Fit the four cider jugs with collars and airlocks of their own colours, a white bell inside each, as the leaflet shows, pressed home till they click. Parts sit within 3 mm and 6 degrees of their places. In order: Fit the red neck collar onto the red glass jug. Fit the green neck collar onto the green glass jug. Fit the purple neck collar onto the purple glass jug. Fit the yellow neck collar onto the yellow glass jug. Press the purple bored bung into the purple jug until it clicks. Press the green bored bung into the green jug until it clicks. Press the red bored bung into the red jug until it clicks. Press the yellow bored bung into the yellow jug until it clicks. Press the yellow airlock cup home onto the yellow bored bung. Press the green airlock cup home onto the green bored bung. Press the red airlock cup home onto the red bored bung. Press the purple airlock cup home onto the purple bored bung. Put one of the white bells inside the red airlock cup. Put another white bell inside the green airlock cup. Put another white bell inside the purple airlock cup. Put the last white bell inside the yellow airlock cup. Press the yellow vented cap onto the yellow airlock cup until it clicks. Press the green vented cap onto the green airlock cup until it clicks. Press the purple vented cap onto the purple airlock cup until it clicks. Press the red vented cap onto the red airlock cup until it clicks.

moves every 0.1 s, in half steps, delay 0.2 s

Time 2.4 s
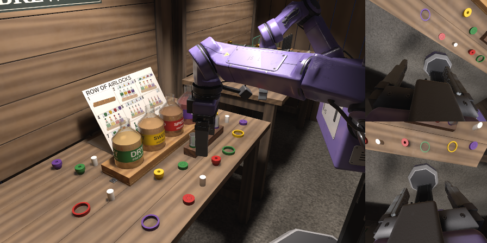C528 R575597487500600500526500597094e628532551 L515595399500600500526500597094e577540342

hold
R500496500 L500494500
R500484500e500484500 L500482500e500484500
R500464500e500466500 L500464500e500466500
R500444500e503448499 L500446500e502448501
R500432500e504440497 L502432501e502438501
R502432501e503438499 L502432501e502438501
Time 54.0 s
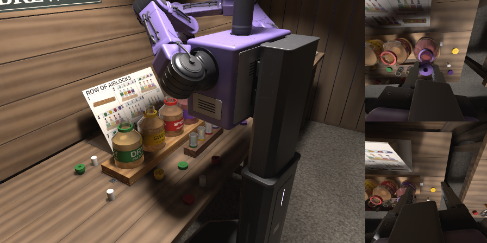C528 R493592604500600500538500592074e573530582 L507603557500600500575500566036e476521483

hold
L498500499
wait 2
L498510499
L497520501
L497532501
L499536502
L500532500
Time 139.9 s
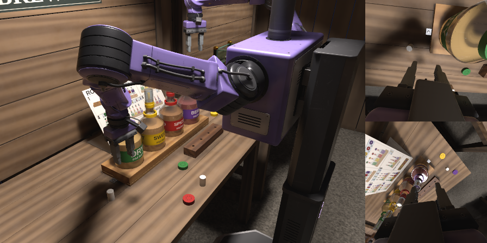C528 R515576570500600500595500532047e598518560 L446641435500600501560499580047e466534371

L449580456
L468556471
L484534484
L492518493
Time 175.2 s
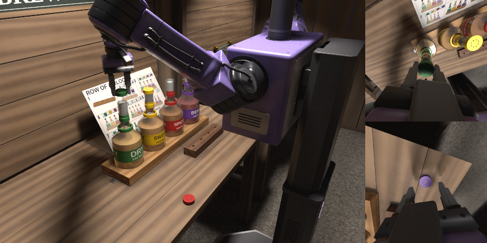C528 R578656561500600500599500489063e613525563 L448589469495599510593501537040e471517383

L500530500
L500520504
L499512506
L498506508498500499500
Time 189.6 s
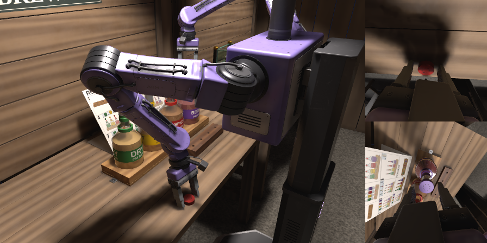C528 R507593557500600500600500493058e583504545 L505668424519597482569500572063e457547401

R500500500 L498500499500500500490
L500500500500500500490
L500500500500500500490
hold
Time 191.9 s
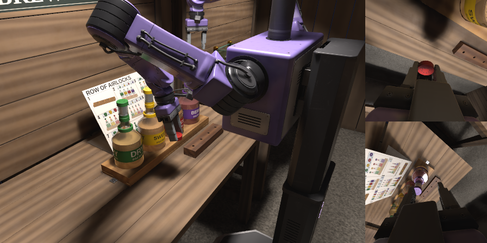C528 R517575573500600500598500519058e596506550 L494621462524597492530500595040e468518399

L473382615501462498500
L474384616501462498500e532468554
L475388619501462498500e532474561
L478392623502462501500e533478569
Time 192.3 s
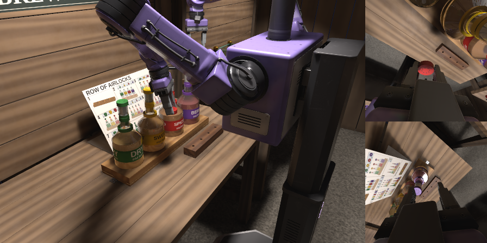C528 R517575573500600500598500519058e596506550 L489603478525597497511501599040e473512406

L479400628502462501500
L481406633502462501500
L486422641502462501500
L490440645502462501500
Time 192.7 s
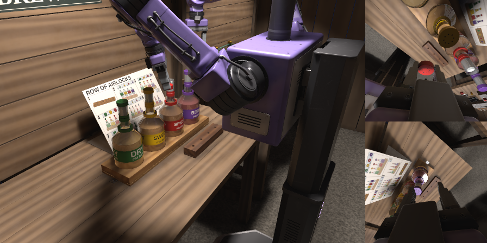C528 R517575573500600500598500519058e596506550 L486587496526597502491501600040e478509417

L495472641502466501500
L497502624502472501500e528546605
L498528590502480501500
L497542555
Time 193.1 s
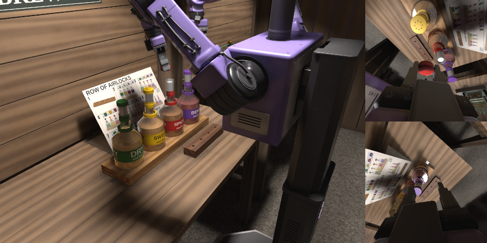C528 R517575573500600500598500519058e596506550 L484579517525597506473501596040e484512434

L497538526
L497526510
hold
R500500500 L500506500
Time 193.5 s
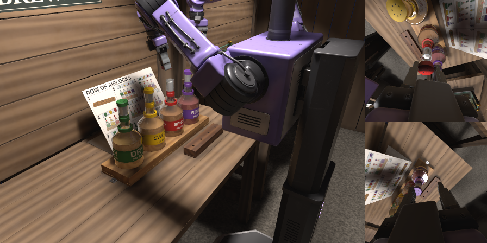C528 R517575573500600500598500519058e596506550 L484584527524597508467500594040e485517440

hold
hold
hold
hold
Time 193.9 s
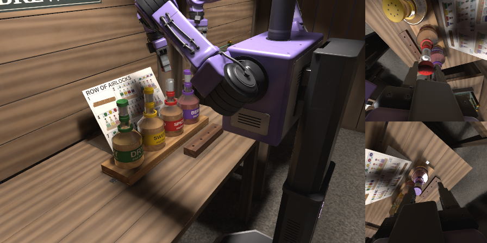C528 R517575574500600500598500519058e596506550 L484585527524597509467500594040e485517441

hold
L504504500497500505500
L508510502495500513500
L516520504490500526500
L522528505487500536500
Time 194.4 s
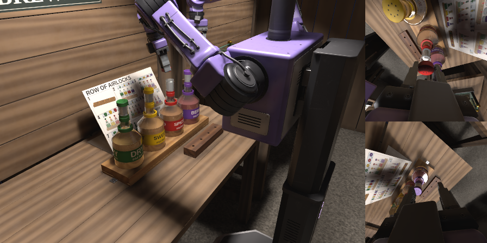C528 R516575573500600500598500519058e596506550 L484585527522597508466500594040e486517441

L522536505486500538500
L519542504488500534500
L512542502492500523500
L506536501
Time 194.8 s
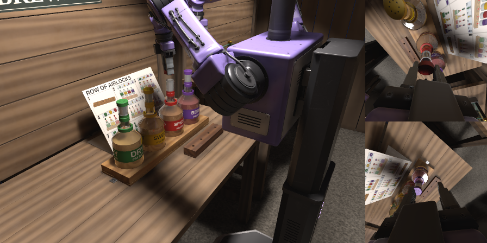C528 R517575574500600500598500519058e596506550 L487590528505600501467501594040e494515446

L498524499
L495514497
L493506496
L493504496502500497500
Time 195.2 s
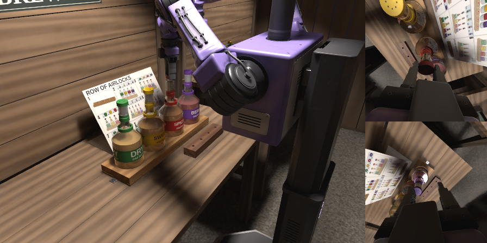C528 R516575573500600500598500519058e596506550 L488595528499600499466500594040e496515448

L495504497505500487500
L495504497509500475500
L497506498511500467500
L498506499512500466500
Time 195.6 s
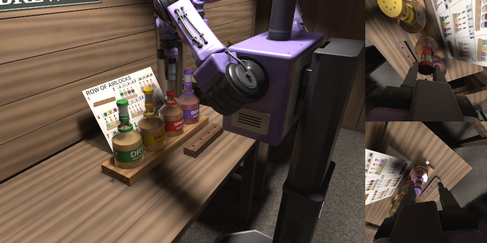C528 R517575574499600500598501519058e596506550 L487595528504600501467500594040e494516447

L498506499510500474500
hold
hold
hold
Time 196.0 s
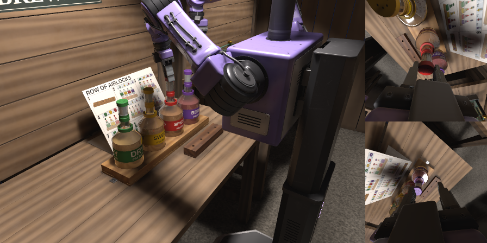C528 R516575573500600500598500519058e596506550 L487596528519598507467500594040e487519444

hold
L500506500e493508501
L500512500
L500518500
L500520500
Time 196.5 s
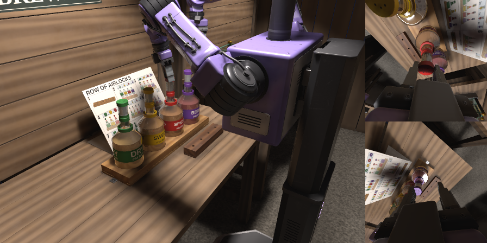C528 R517575573500600500598500519058e596506550 L487596528520598507466500594040e486519444

L499520497
L499524497
L498524499
hold
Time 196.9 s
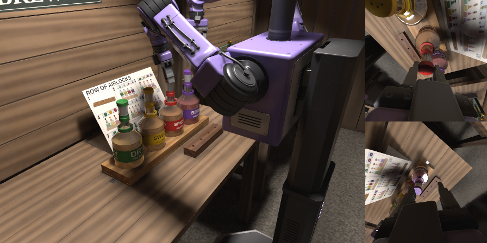C528 R517575573499600500598500519058e596506550 L487598528520598508466499594040e485520444

L498522499497502501500
hold
hold
hold
L498514499
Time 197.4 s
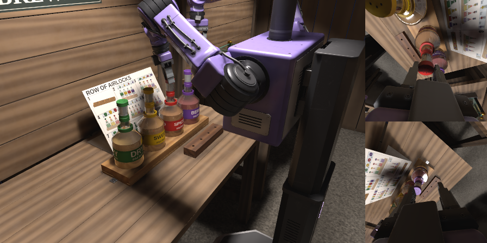C528 R517575573499600500598500519058e596506550 L487598528521597508467499594040e485520444

L498506499
L498500499
L498498499
L499496497
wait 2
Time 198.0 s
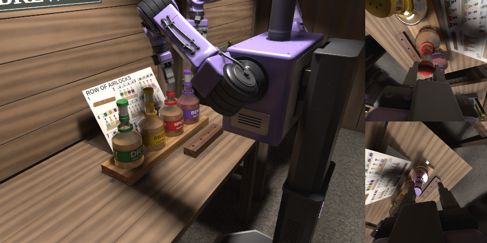C528 R517575574500600500598500519058e596506550 L487598528521598507467500594040e485520444

hold
L499496497497500501519
hold
hold
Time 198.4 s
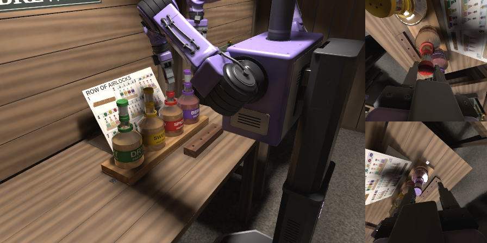C528 R516575574500600500598500519058e596506550 L487598528521598507467500594042e486520444

hold
L502494501500500500500
L501480503
L497466494
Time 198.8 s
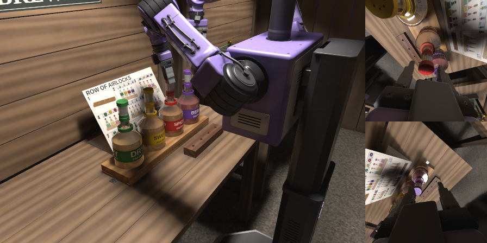C528 R516575574500600500598500519058e596506550 L487597527520598507467501594059e486520444

L488462480501500503500
L476460452500500504500
L459460422498500508500e483454431
L444458395496502511500e480446409
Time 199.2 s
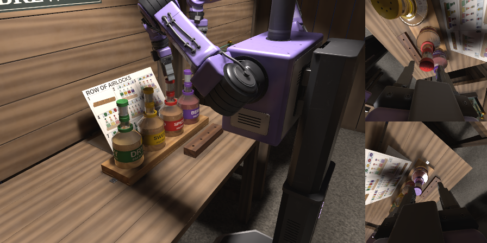C528 R517575574500600500598500519058e596506550 L486592525519598507467500594059e486517441

L436458377495502513500e480446395
L433458369495502513500e486448389
L432458368494502515500e492454388
L432456368492502514500e497460386
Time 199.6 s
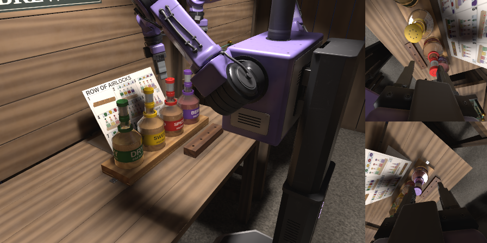C528 R516575573500600500598500519058e596506550 L477586510513599505467499595059e483509427

L432458368492502514500e500466388
L433458366492502514500e504472386
L431458365494502515500e509478386
L437462378495500513500e510486396
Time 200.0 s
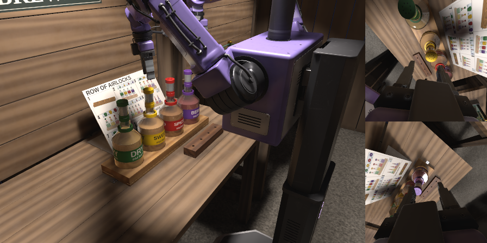C528 R517575574500600500598500519058e596506550 L466579488505600502468499595059e483503410

L451468399e508492415
L465478430497500505500
L479488459
L490494481
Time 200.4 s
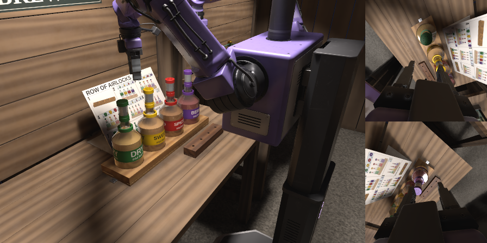C528 R516575573500600500598500519058e596506550 L459574474501600501468499595059e484501395

L497498494
hold
hold
hold
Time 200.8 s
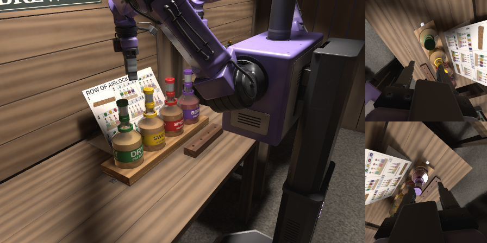C528 R517575574500600500598500519058e596506550 L458574472500600501469500595059e484501394

hold
hold
hold
hold
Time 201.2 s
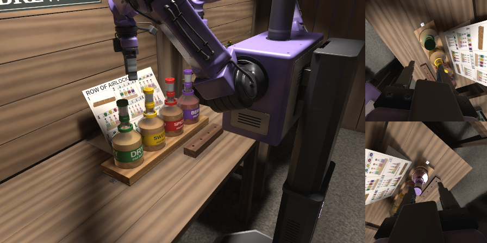C528 R516575573500600500598500519058e596506550 L458574472500600500469500595059e484501394

hold
hold
hold
hold
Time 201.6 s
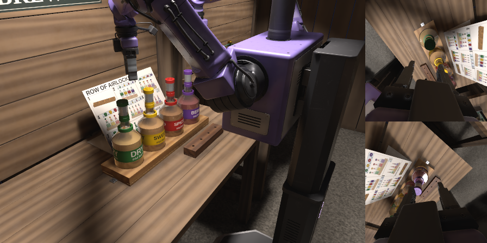C528 R517575573500600500598500519058e596506550 L458574472500600500469500595059e484501394

done
